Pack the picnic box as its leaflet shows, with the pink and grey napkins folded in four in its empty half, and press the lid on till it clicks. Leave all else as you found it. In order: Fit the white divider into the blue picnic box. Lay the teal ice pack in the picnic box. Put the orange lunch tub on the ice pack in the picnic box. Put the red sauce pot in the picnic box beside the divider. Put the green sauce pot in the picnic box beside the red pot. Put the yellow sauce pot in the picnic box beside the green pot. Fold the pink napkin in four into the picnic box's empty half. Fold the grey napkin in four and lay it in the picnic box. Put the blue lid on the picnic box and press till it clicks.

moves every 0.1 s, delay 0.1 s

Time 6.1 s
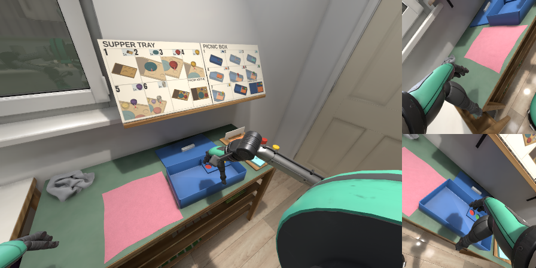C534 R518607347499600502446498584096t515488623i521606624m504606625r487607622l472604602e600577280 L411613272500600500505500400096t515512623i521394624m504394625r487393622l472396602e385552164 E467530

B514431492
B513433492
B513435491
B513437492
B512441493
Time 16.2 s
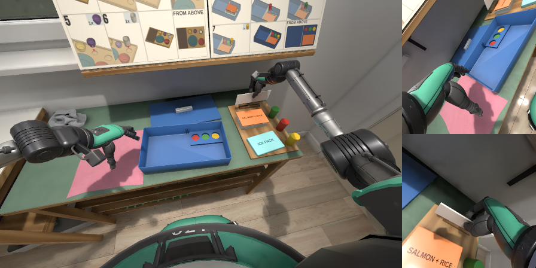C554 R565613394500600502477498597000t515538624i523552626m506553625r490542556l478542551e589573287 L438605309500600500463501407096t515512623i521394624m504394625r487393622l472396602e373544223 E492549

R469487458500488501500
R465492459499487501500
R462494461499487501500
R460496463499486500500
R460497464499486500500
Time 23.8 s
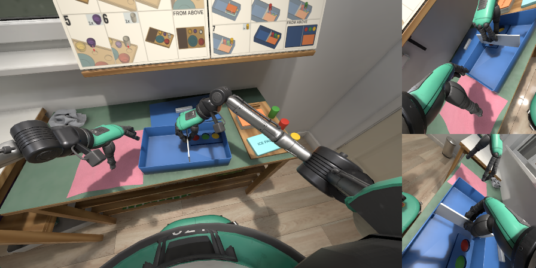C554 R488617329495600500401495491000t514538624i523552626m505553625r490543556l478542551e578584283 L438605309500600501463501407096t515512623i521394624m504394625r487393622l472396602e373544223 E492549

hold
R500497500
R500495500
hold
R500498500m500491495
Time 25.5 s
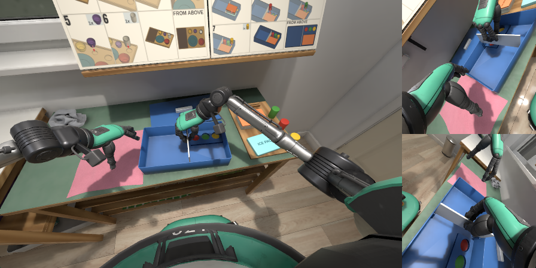C554 R488616329495600501401495490000t514538624i523552625m505552625r490543556l478542551e578584282 L438605309500600500463501407096t515512623i521394624m504394625r487393622l472396602e373544223 E492549

hold
R500502500
hold
hold
R500500500
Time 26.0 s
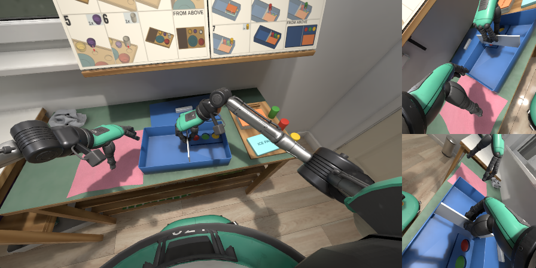C554 R488617329495600501401495490000t514538624i523552625m505552625r490543556l478542551e578584282 L438605309500600501463501407096t515512623i521394624m504394625r487393622l472396602e373544223 E492549

R500498500
R499498500
hold
hold
hold
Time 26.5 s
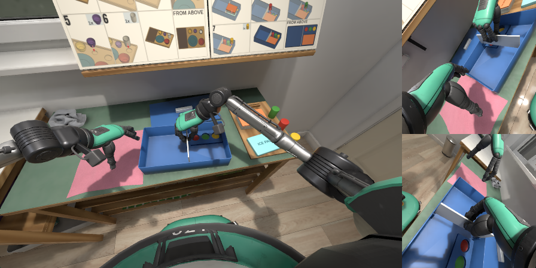C554 R487617329495600501401495490000t514538624i523552625m505552625r490543556l478542551e578584283 L438605309500600500463501407096t515512623i521394624m504394625r487393622l472396602e373544223 E492549

R500502500
R501504499
hold
R500501500
hold
hold
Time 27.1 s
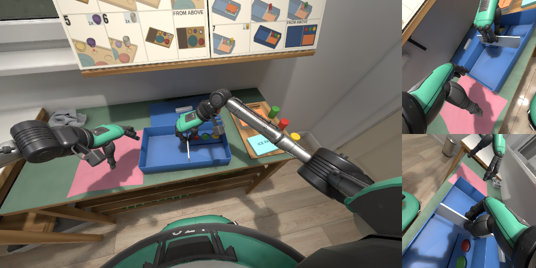C554 R487618329495600501401495490000t514538624i523552625m505552625r490543556l478542551e578584282 L438605309500600501463501407096t515512623i521394624m504394625r487393622l472396602e373544223 E492549

R500509500
R500518500
R500522499
R500520499
R500516500
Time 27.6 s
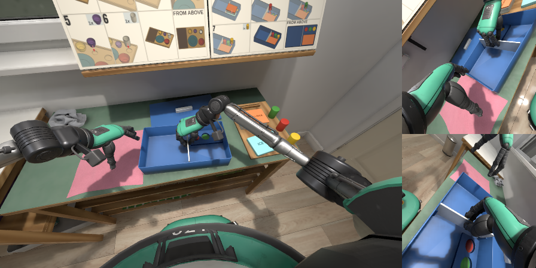C554 R487625329495600501401495490000t514538624i523552625m505552625r490543556l478542551e578586281 L438605309500600500463501407096t515512623i521394624m504394625r487393622l472396602e373544223 E492549

R500511500t501512496i499493498m500494497
R500506499t500504499i500498499m500498499
Rt500499500i500501500m500501500
Rt500499500i500502500
Rt500499500i500502500m500502500
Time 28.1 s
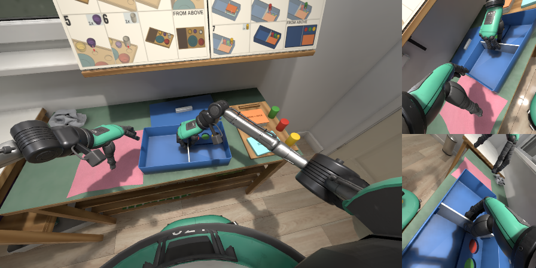C554 R487629329495600502401495490002t514536624i524553626m505553625r490543556l478542551e577587280 L438605309500600501463501407096t515512623i521394624m504394625r487393622l472396602e373544223 E492549

Rt500498500i500503500m500503500
Rt501495500i499507500m500507500r500499501l500499501
Rt501494500i500508500m500507500r500499502
Rt501497500m501505500r500498506l501498505
Rr500499504l501499504
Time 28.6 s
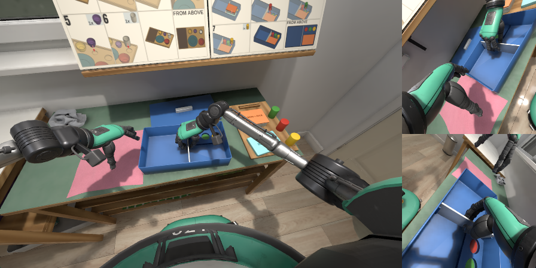C554 R487629328495600501401495490015t514531624i523560626m505561625r490542557l478541552e577587279 L438605309500600501463501407096t515512623i521394624m504394625r487393622l472396602e373544223 E492549

Rl501499506
Rr500498503
Rr500498503l500499503
Rr500499503
Rl500500501
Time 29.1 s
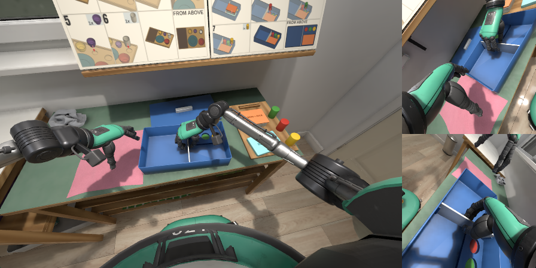C554 R487629328495600501401495490016t515531624i524562626m506562625r490539564l478539559e577587279 L438605309500600501463501407096t515512623i521394624m504394625r487393622l472396602e373544223 E492549

hold
Rr500501501
R500496500r500501501
R501481500r500501501
R503466501500501500500t500498500i500503500m500503500
R508467500500506500500t500492500i500509500m500509500
R515477500500512500500t500487500i500514500m500514500
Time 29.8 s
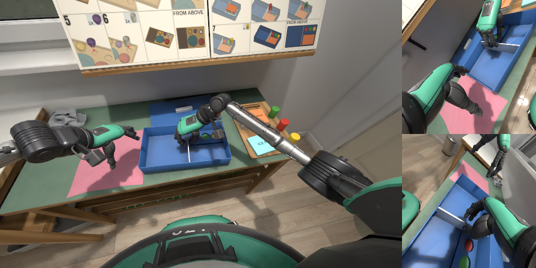C554 R488620329495600502400495492019t515530624i524564626m506564625r490540566l478539559e578585281 L438605309500600500463501407096t515512623i521394624m504394625r487393622l472396602e373544223 E492549

R520487499499516500500t500483500i500516500m500517500
R523493499499518500500t500482500i500517500m500517500
R523496499499519499500t500482500i500517500m500517500
R524496499499519499500t500482500i500517500m500517500
R524496499500519500500t500483499i500516499m500517500
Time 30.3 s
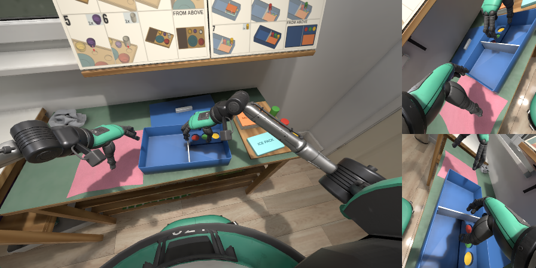C554 R499614328496600502403495523071t515504625i524590626m506590625r490540566l478539559e589584275 L438605309500600500463501407096t515512623i521394624m504394625r487393622l472396602e373544223 E492549

R524497499500519500500t500487498i500512498m500514500
R524496499499519499500i500507499m500508500
R524496499499519499500
R524496499499519499500
R524496499499519499500
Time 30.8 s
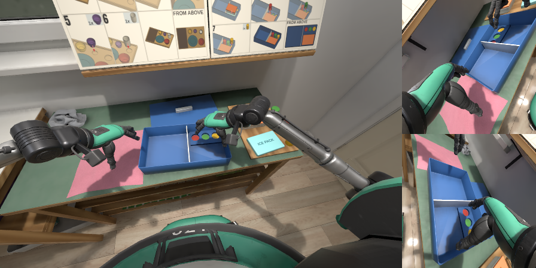C554 R512612328497600502417496555096t515488623i524606624m506606625r490540566l478539559e600582266 L438605309500600500463501407096t515512623i521394624m504394625r487393622l472396602e373544223 E492549

R524496499500519499500
R524497499500519499500
R524497499499519499500
R524497499499519499500
R524497500499519499500
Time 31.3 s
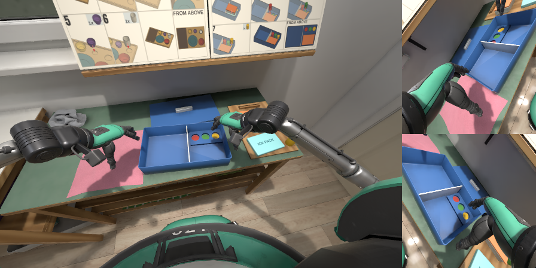C554 R525610327498600502441497580096t515488623i524606624m506606625r490540566l478539559e607579257 L438605309500600500463501407096t515512623i521394624m504394625r487393622l472396602e373544223 E492549

R525498501499518499500
R529500502500516499500
R535502502500512500500
R543506505500507500500
R550510507
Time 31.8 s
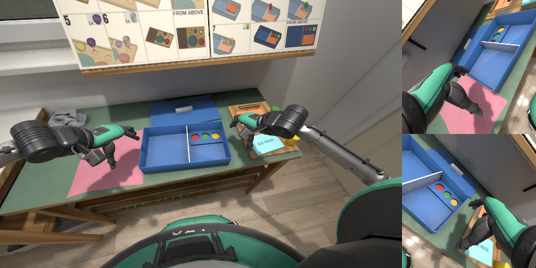C554 R541611328499600502465498594096t515488623i524606624m506606625r490540566l478539559e613574250 L438605309500600500463501407096t515512623i521394624m504394625r487393622l472396602e373544223 E492549

R552512509e520468480
R552512510e514475481
R552512510e509483483
R549512509e505489486
R531507505e502495492
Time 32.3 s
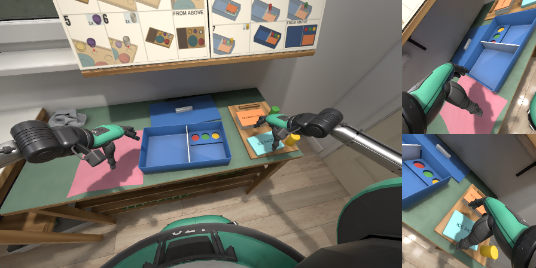C554 R568617333499600502466498594096t515488623i524606624m506606625r490540566l478539559e622560239 L438605309500600500463501407096t515512623i521394624m504394625r487393622l472396602e373544223 E492549

R512502502e501498497
Re500501500
hold
hold
hold
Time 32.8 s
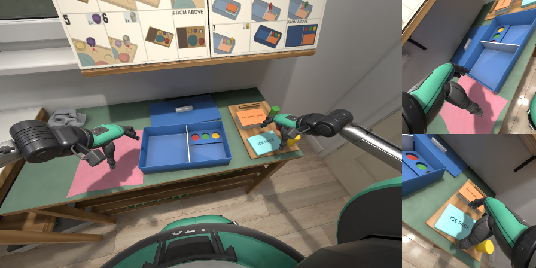C554 R573618334499600502466498594096t515488623i524606624m506606625r490540566l478539559e623559237 L438605309500600500463501407096t515512623i521394624m504394625r487393622l472396602e373544223 E492549

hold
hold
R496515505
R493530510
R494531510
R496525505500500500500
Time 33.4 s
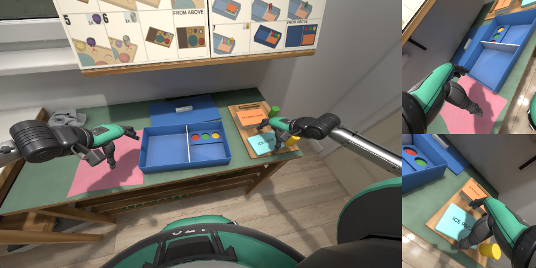C554 R572626337499600501466498594096t515488623i524606624m506606625r490540566l478539559e622560240 L438605309500600501463501407096t515512623i521394624m504394625r487393622l472396602e373544223 E492549

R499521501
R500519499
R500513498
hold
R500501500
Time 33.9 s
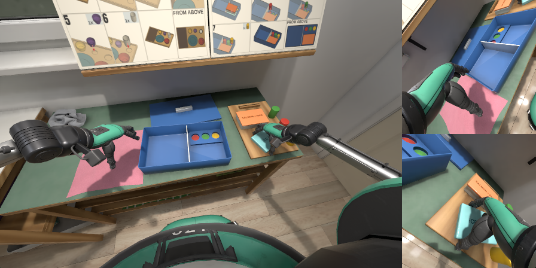C554 R571634337499600502466498594096t515488623i524606624m506607625r490540566l478539559e619566242 L438605309500600501463501407096t515512623i521394624m504394625r487393622l472396602e373544223 E492549

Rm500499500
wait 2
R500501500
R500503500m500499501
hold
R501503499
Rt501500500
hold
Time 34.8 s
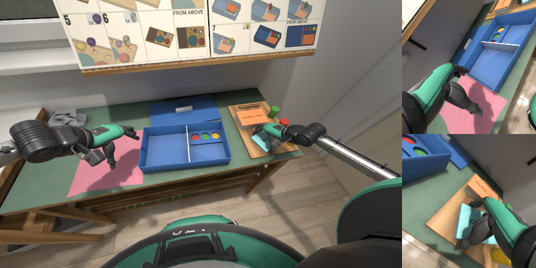C554 R571635338499600503466497594096t515488623i524606624m506606625r490540566l478539559e619566242 L438605309500600501463501407096t515512623i521394624m504394625r487393622l472396602e373544223 E492549

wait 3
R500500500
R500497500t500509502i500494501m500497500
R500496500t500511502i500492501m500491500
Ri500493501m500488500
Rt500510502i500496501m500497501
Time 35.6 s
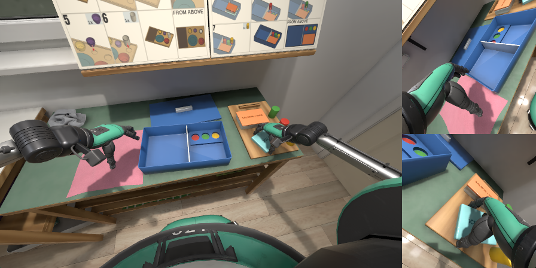C554 R571634337499600502466498594095t515492624i524600625m506604625r490540566l478539559e619566241 L438605309500600500463500407096t515512623i521394624m504394625r487393622l472396602e373544222 E492549

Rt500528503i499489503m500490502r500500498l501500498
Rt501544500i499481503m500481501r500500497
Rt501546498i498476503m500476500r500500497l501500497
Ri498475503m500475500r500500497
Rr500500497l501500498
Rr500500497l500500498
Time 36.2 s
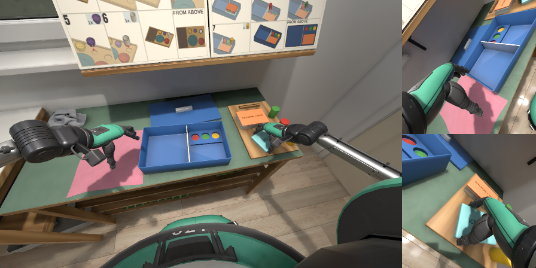C554 R571634337499600502466498594092t515496625i524601625m506605626r490540562l479539557e619566241 L438605309500600500463501407096t515512623i521394624m504394625r487393622l472396602e373544223 E492549

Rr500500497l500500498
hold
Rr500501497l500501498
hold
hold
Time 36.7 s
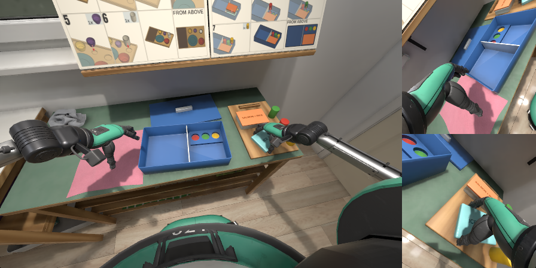C554 R571634337499600501466498594092t515496625i524601625m506605626r490540558l479540553e619566242 L438605309500600500463501407096t515512623i521394624m504394625r487393622l472396602e373544223 E492549

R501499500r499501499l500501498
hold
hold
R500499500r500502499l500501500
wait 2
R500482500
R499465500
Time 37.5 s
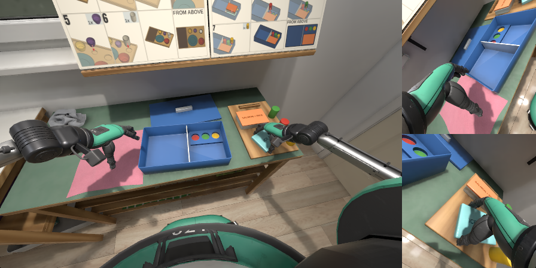C554 R571633337499600501466499594092t515496625i524601625m506605626r490543556l478542551e619565242 L438605309500600500463501407096t515512623i521394624m504394625r487393622l472396602e373544223 E492549

R497457499
R492459498500501500500
R479466497500503500500
R465476495500504500500
R456488493500505499500
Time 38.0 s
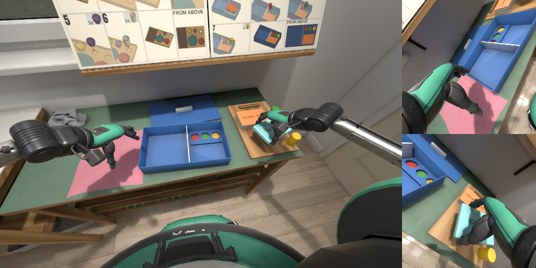C554 R565614336499600502469498595092t515496625i523601625m507605626r490543556l478542551e623558243 L438605309500600501463501407096t515512623i521394624m504394625r487393622l472396602e373544223 E492549

R451496492500506499500
R450499491500506500500
R449498491500505501500
R450498491500505500500
R449498491501505500500
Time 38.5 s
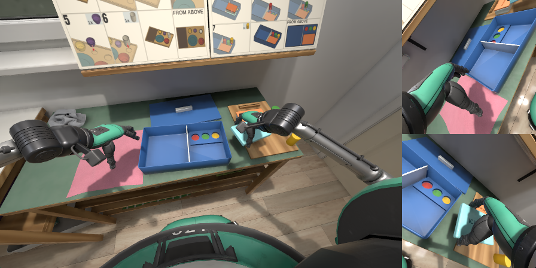C554 R540612332499600501479499598092t515496625i523601625m507605626r490543556l478542551e612574252 L438605309500600500463500407096t515512623i521394624m504394625r487393622l472396602e373544223 E492549

R449499491501505500500
R450500490500505500500
R452504488500504500500
R456506487t501543498i499474503m499475500
R472505491
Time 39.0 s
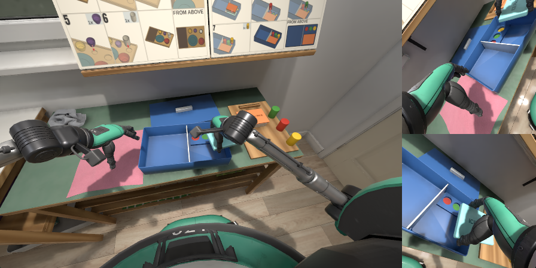C554 R514613326499600502487498599092t515496625i523601625m507605626r490543556l478542551e591591260 L438605309500600500463500407096t515512623i521394624m504394625r487393622l472396602e373544222 E492549

hold
hold
hold
R500499500
R499500500
